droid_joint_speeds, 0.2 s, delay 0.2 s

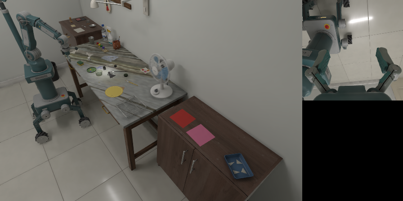R joints 44 8 114 0 58 -44, 314 -289 221, 0 0 -100, 0 -100 0, 70. Base. Camera 222 -2076 1138, 36 65 -67, 88 -48 0

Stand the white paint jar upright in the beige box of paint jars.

[-0.01, -0.02, 0.01, -0.01, 0.00, 0.02, 0.00, 0.089, -0.132, 0.20]
